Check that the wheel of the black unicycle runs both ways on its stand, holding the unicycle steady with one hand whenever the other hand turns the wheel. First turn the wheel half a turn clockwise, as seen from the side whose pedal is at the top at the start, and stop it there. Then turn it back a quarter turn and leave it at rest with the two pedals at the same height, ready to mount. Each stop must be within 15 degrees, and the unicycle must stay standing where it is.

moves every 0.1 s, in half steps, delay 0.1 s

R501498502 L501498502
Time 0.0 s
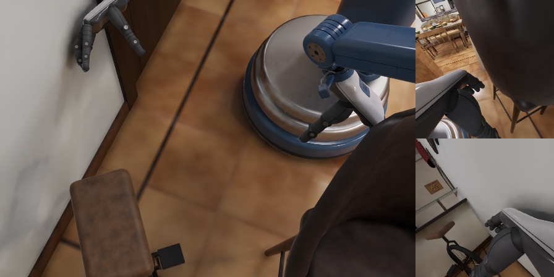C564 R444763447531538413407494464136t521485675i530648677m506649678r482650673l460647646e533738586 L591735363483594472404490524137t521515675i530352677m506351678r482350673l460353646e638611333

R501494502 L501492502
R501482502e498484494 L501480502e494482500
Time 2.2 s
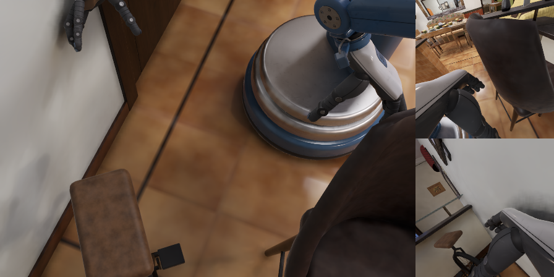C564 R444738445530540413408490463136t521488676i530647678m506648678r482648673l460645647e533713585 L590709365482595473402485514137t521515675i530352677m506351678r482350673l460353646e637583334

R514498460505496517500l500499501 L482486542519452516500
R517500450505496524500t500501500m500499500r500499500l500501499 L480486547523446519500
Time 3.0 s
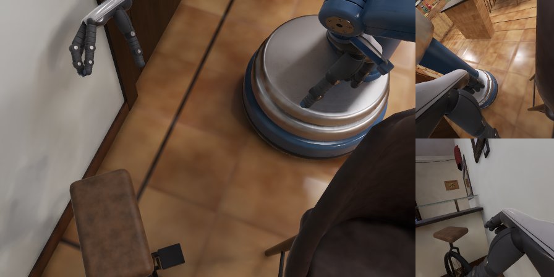C564 R451741420517558420420460455130t521493677i530644678m506644678r482643673l460644648e533715569 L580703385475596485429472436137t521515675i530352677m506351678r482350673l460353646e659594333

R527502422509496538500l500498501 L466476550529440519500e569558505
R527502422509496538500t500501500m500497500r500497500l500496502 L467480546529442519500e574564507
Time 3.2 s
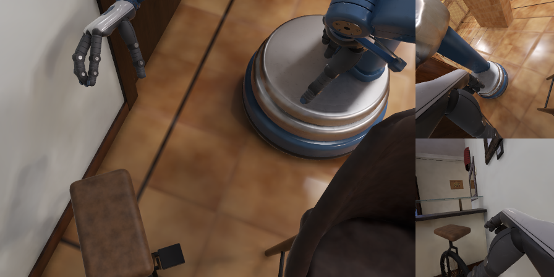C564 R453742412510562422426452452126t522493677i529638680m506641678r482642673l461644648e533715563 L576701390473596488446475420137t521515675i530352677m506351678r482350673l460353646e665599333

R530506423510496537500t500501500 L466484539532442520500
R529502422510498535500t500502500m500497500r500497500 L468490532532444520500
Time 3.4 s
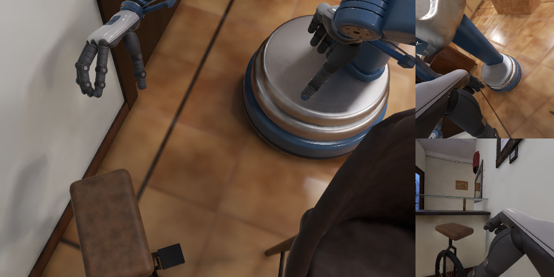C564 R456743404504565424434445449124t522493677i529636681m506640678r482641673l460641649e533715557 L572700394470595491465480408137t521515675i530352677m506351678r482350673l460353646e672605334

R532502423510498535500t500501500i501510497m500499500 L475500523532446522500
R530506423510498535500t500506501i500507498m500498500r500498500l500498501 L484514519531448524500
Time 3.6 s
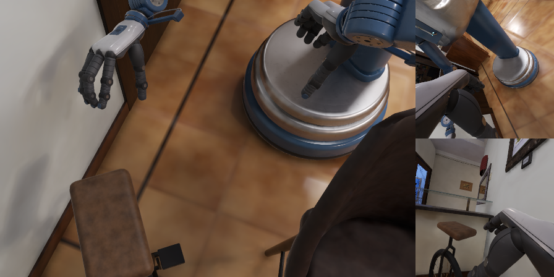C564 R458744396496568427441439446122t522494677i529637680m506639678r482639673l460641649e534716551 L569699397466594495484489402137t521515675i530352677m506351678r482350673l460353646e681614336

R527504429510498535500t500501500i500509498l500503499 L499532530526454528500e616620557
R526504431510498530500t500502499i500504498m500497500r500498500l500501500 L513548544520460529500e616614570
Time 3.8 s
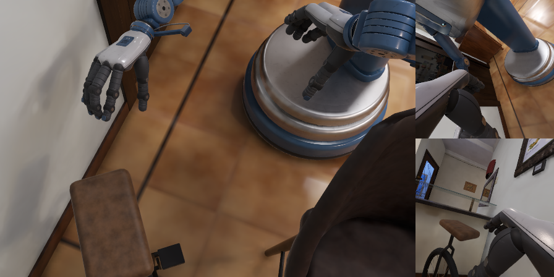C564 R460745389489570429450434444121t522497677i529640679m506638678r483638673l460641649e536715544 L567702399459591497502498400137t521516675i530352677m506351678r482350673l460353646e692625341

R524502441509500527500t500500499i500498498m500498500l500498501 L523564553516466528500e609602579
R520502447508500525500t500502499i500492499m500497500r500497500l500496502 L524578549516470528500e601594585
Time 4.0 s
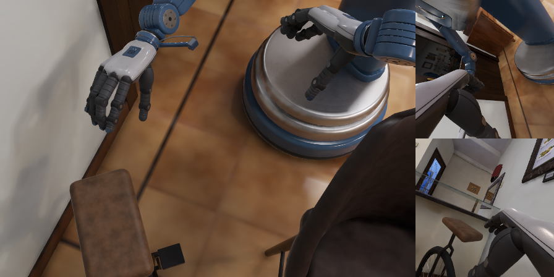C564 R462745382482571431457432441120t522497676i529641678m506636678r483637673l460641649e538715538 L569708404452587496515504401137t521516675i530351677m506351678r482350673l460353646e702635348

R517502457507500523500t500501500i500496500r500498500l500498501 L518592529517472526500e583578579
R514502460506500519500t500502500i500496500m500498500r500498500l500497501 L509598505517472521500e565580575
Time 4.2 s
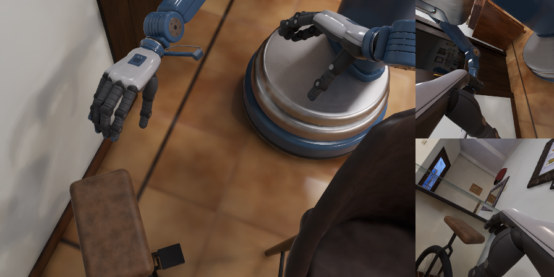C564 R464746378477571433462430439116t522498676i529636678m506635678r483635673l460638650e540715533 L570717407445583496524511403137t521516675i530351677m506351678r482350673l460353646e711643356

R513502467504500516500l500497501 L489590478521466515500e543584569
R511502474504500511500t500502500i500498500m500498500r500498500l500499500 L469576461527460513500e527594567
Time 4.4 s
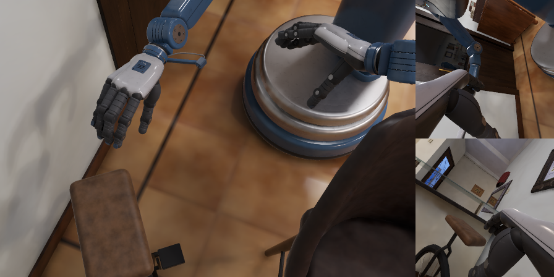C564 R465746374473570435467429438113t522499676i529634678m506634678r483635672l461633653e541714530 L569726406441580495534519408137t521516675i530351677m506351678r482350673l460353646e716651363

R509498484501500508500t500503500i500499500m500499500l499502499e493490483 L454556449530454510500e512594562
R505500491502500506500t500501500m500499500 L448542445532450509500e505594561
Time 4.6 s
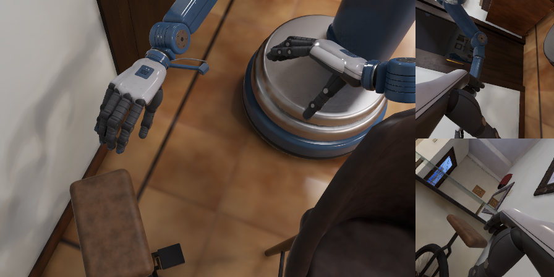C564 R466746371471570435469429437111t522501676i529634678m506633678r483634672l462631653e541714527 L565733401439579494547529417137t521516675i530351677m506351678r482350673l460353646e717660368

R503498497l499504499 L445534442532448509500
L446534440532448511500
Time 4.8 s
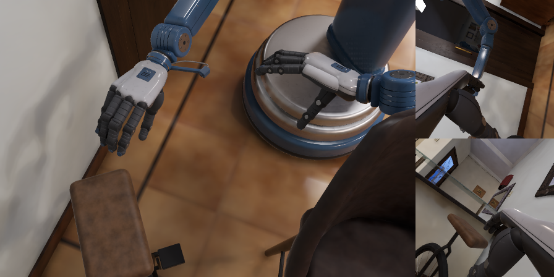C564 R466747371470570436470429437110t522501676i529633678m506633678r483633672l461631653e541714527 L559736395439579492560539430137t521516675i530351677m506351678r482350673l460353646e717668373

L446536435532448511500
L447538433532448511500
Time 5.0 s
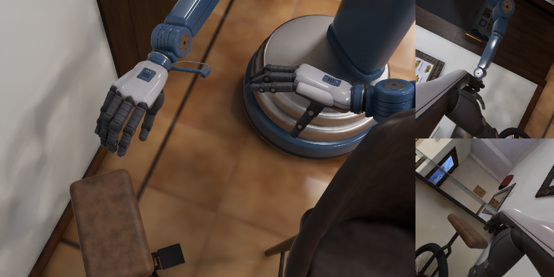C564 R466746371470570436470429437110t522501676i529633678m506633678r483633672l461634652e541714527 L553740388438578490569548447137t521516675i530351677m506351678r482350673l460353646e715676378

L447538433530448512500
L449540432531448513500
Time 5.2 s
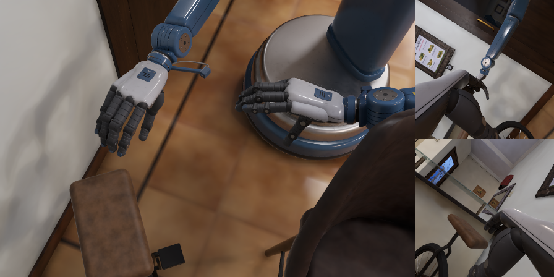C564 R466747371470570436470429437110t522501676i529633678m506633678r483633672l460635652e541714527 L548744381438577488576556466137t521516675i530351677m506351678r482350673l460353646e712682381

L451540431529450514500
L453542431529450514500
